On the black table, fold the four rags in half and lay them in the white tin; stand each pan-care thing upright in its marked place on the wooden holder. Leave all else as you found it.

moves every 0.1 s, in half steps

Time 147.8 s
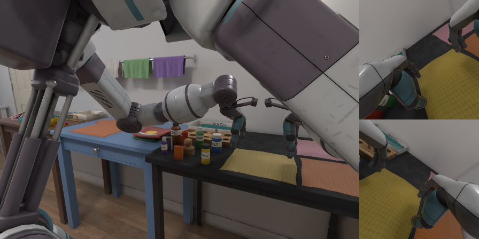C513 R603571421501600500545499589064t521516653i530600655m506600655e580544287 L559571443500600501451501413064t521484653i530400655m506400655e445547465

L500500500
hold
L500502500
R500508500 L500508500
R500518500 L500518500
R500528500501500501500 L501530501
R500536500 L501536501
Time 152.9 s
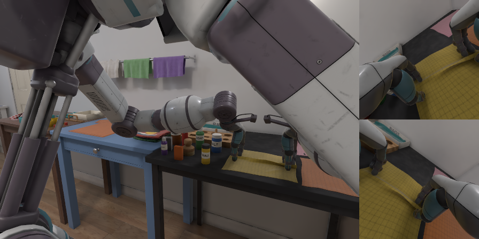C513 R602584421500600501545499589017t521536654i530574655m506574655e575548286 L560585443501600500452500412040t521469653i530417655m506399654e441551462

Rt500508499i500492499m500494499 Lt500496500
Rt500507500i500498499m500495500 Lt500495500
Rt500505500m500496500 L500504503
Rt500505500m500495500 L500504503t501499499
Rt500506500m500495500 Lt501495499i500503500m500502500
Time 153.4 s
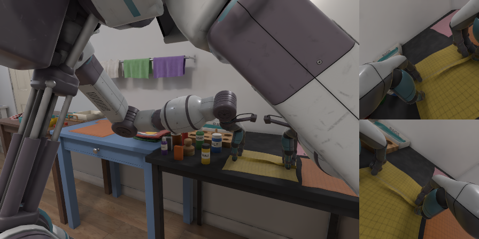C513 R602584421500600501545499589003t521545654i530570655m506567655e575548286 L560585443500600500452500412039t521468654i530418654m506399654e441551462

Rt500506500m500495500 Lt501492498i500505499m500503500
Rt500507499m500495499 Lt501491498i500505499m500503500
Rt500508499m500499499 L500504500
Rt500507498i500497499m501497499 Lm500502500
R501504499t501510496i500494498m501496498 L499506499i500502500m500502500
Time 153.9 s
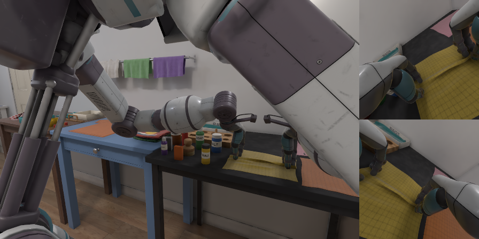C513 R602584421500600501545499589000t521549654i530571655m506565655e575548286 L560585444501600500452501412026t522458651i530423654m506401654e441551462

Rt501511496i500493498
Rm500495498 Lt500499500m500503500
Li500502499
hold
Lt500499500m500503500
R501506499
hold
hold
R501504499
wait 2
Rt501516495i499493498m501494498 Lt500494498i500504499m500504499
Rt502520493i499490496m501493496 L499504499t500490497i500507498m500506499
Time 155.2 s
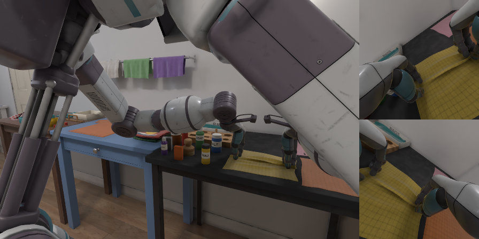C513 R603584421500600501545499589000t521549654i530568654m506564655e575548286 L560585444501600501452501412023t523457651i530424653m506402654e441551462

hold
Rm500492496 Lt500492498i499507498m500504500
R500502500t502520493
Lt500496499i500503500m500502500
Lt500496499i500503500m500502500
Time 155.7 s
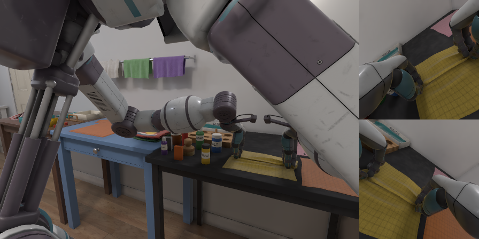C513 R602584421500600501545499589000t522551654i530569654m505563655e575548286 L560585443501600500452500412007t523448649i530432652m506409653e441552462

R501504499 Lt500496499m500503500
Lt500495499i500504499m500503500
L501504501
Lt500495499i500504499m500502500
Lt500494498i500505499m500502500
L500504500
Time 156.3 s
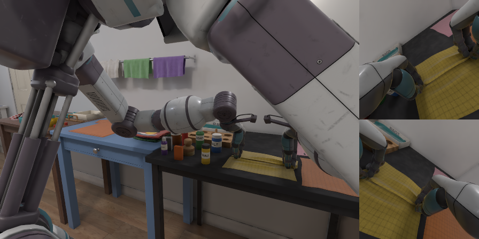C513 R602584421500600501545499589000t522551654i530569654m505563655e575548286 L560585443501600500452500412004t522447650i530433652m506413653e441552462

Lt501493498m500502500
Li500505498
Lt501492498i500506498
hold
R500502500 L500504500t501492497m500501500
R500500500 L500502500t501491497i499507498m500502500
R501496499 L500498500
R503490500 L501492501501502501500
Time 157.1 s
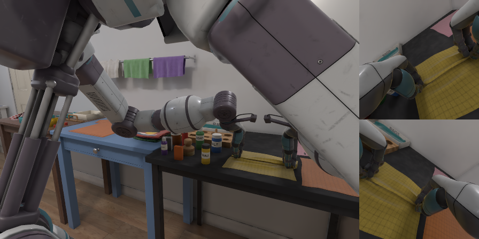C513 R603584421500600501545500589000t522551654i530569654m505562654e575548285 L560584443500600500452500412000t521446650i530433653m506417653e441552462

R501486501 L501486501i500508497m500501500
R500484500 L500482500t502492497m500501500
R500484500 L499482499
R500486500 L500486500t502491497i499509497m500501500
R500490500 L500490500t501508503i500497501m500498501
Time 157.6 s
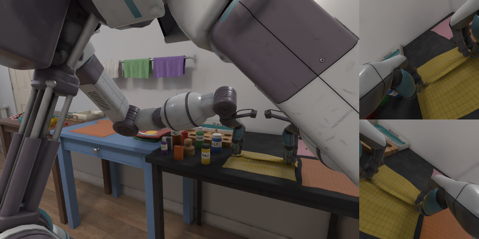C513 R603580421500600501545499589000t522551654i530569654m505562654e577547286 L560580444500600501451501413000t521446650i530433654m506418653e442551462

Lt501505503i500501501m500502501
L500498500t501503502i500502501
R500500500 Lt500498501i500504501m500504501
Li500503500m500504500
Lm500505500
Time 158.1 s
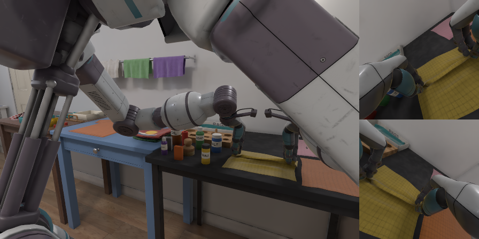C513 R603579421500600501545499589000t522551654i530569654m505562654e577546286 L560580444500600501451501413002t521450654i530435655m506422654e442550462

Lm500505500
Lm500505500
Lt500505500i500494500m500505500
L501500499t500509500i500489501m499500500
Lt500512500i500486501m500495500
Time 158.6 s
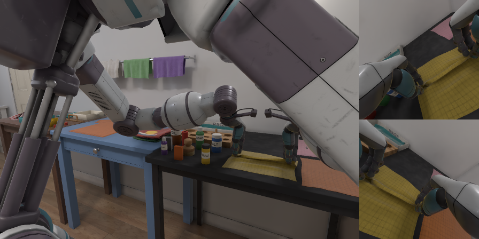C513 R603579421500600501545499589000t522551654i530569654m505562654e577546286 L560580443500600501451501413008t521456654i530427656m506427654e442550462

L501498499t500512499i500489499m500491500
L503498497501500499500t500511500i500491499m500489500
L504498496t500511500i500491499m500489500
L503498497t501509500i500492500m500492500
L503498497m500495500
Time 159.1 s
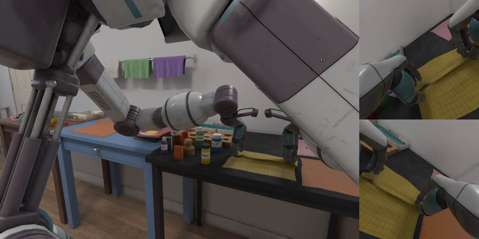C513 R603579421500600501545500589000t522551654i530569654m505562654e577546286 L560579443501600501451501413040t521472653i530412655m506412654e443550462

hold
L501500499501500499500t500501500
hold
hold
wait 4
L500504500
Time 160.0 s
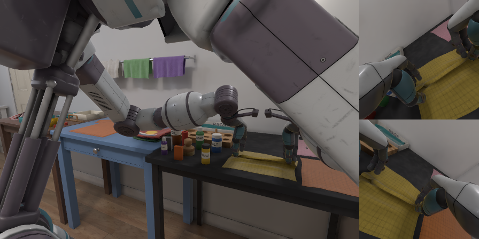C513 R603580421500600501545500589000t522551654i530569654m505562654e577546286 L561579443501600502451502413043t522474653i530411655m506410654e443551462

L501510501
L503516503
L501520504
L500518503500498500500
L500514503
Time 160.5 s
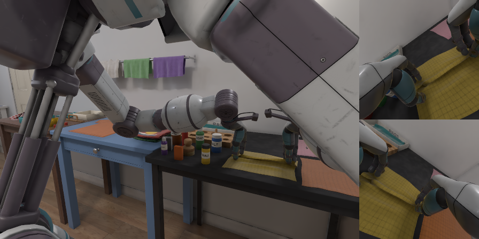C513 R603580421500600501545500589000t522551654i530569654m505562654e577546286 L561583443501600502452502412043t522474653i530411655m506410654e442552461

L501506501500500500500
hold
hold
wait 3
L500502500
L500504500
